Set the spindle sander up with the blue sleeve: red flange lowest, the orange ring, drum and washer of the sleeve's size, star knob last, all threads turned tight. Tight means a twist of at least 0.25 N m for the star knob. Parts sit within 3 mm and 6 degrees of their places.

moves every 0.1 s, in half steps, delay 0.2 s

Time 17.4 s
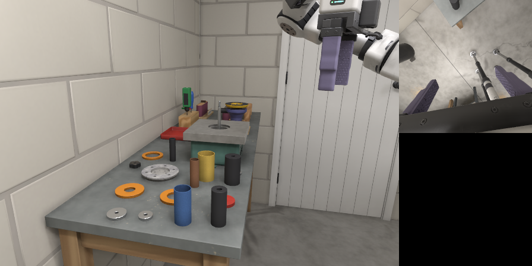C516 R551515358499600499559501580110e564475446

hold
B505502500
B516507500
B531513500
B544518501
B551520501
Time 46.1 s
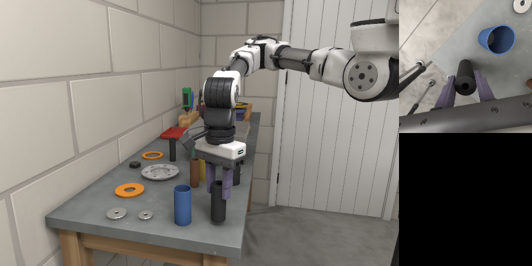C516 R509574392500600499428500569035e548496472

R506424585
R508436597
R510444602e606484525
R509452607e601488518
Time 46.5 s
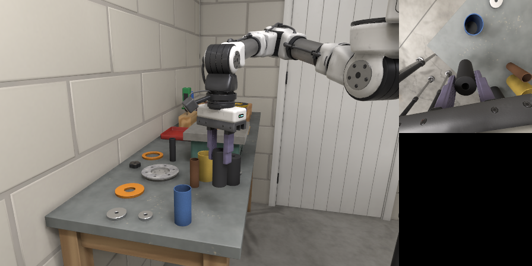C516 R510560406499600499428500569035e567489479

R509456607e593494512
R508458609e584502509
R508460609e576502506
R508460609e568500502
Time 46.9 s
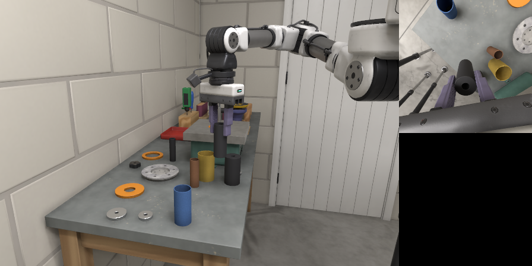C516 R511550428499600499428500569035e587488482

R508460609e561498498
R510460609e552498497
R508458609e541498496
R508458609e533500497
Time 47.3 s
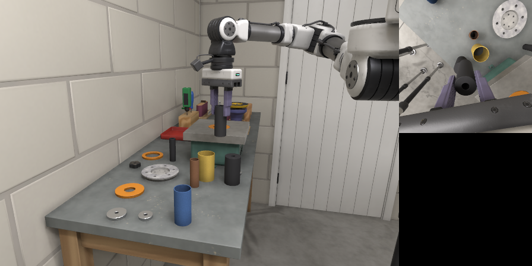C516 R513542450499600499428500569035e599488482

R508460609e524496496
R508460609e518494496
R508458609501500502500e509492497
R507460607e503492497
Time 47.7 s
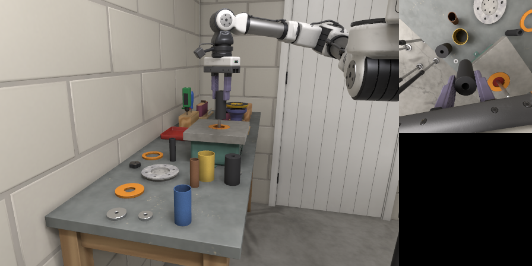C516 R515534472500600500428500569035e604488481

R507462601e495490498
R505468589e489492499
R505472576e487492500
R503488558
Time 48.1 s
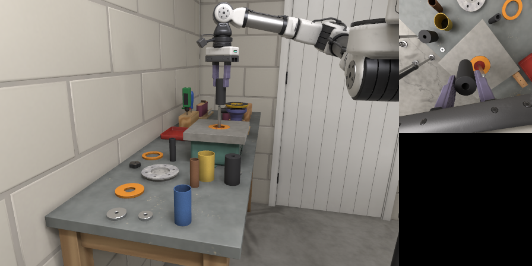C516 R516525496499600499428500569035e604486481

R502500542
R501504521
R501502508
hold
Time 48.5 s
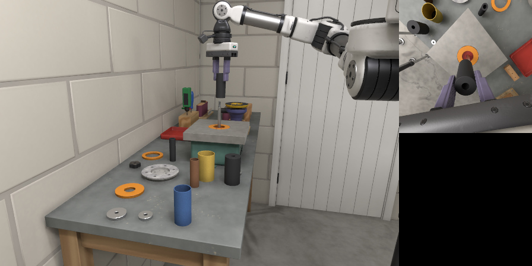C516 R517524505499600500428499569035e602487481

hold
R498508501
R497516503502500499500
R497524503
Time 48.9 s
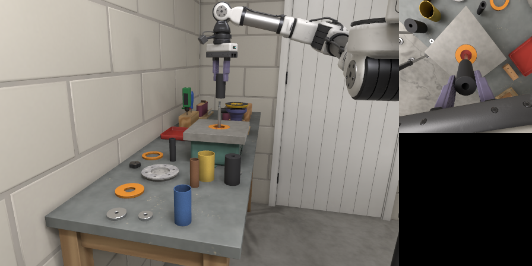C516 R517525505499600500428499569035e602487481

R498528501
R500536500
R500542500e503514503
R500556500e506522504
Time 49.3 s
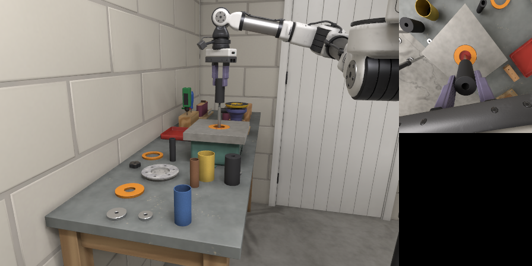C516 R516532506499600501428499569035e602490482

R500568500e506532506
R501576502e504536507
R501572502e504532505
R501560502
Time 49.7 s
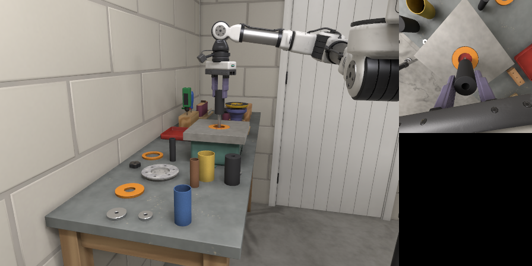C516 R516544506499600501428499569036e604496483

R501546502500500500504
R501532502
R501520502
R501510502
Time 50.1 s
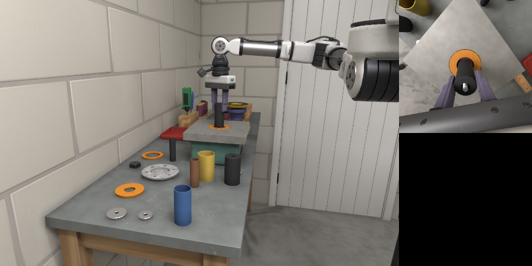C516 R516554505499600500428499569036e605501483

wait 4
R501502502500500500510
R501502502500500500508
hold
hold
hold
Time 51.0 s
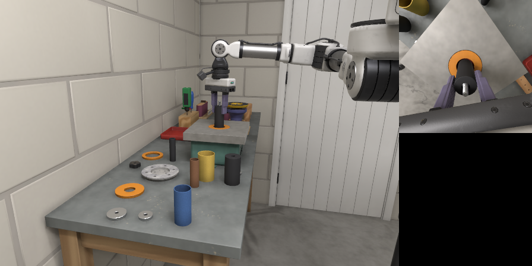C516 R516555506499600501428499569043e605502484

hold
R500484500
R500456500
R497432491500500500509e494462496
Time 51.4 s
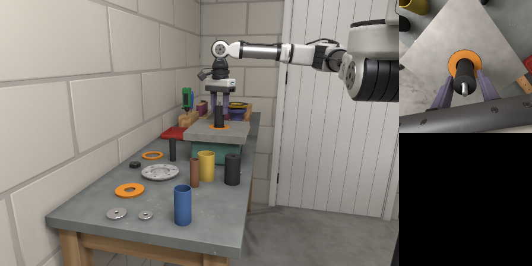C516 R516554506499600500428499569045e605501484

R492420471e494454494
R485440444e492462494
R478480417e493486498
R474514399e484498501
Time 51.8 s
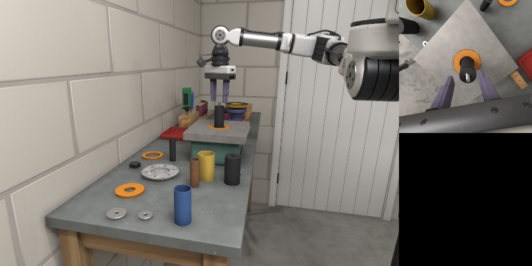C516 R514540498499600501428499569054e604494482

R472526393e480502503
R472526393e473502503
R472524393e465504504
R472526393499500498500e459504504
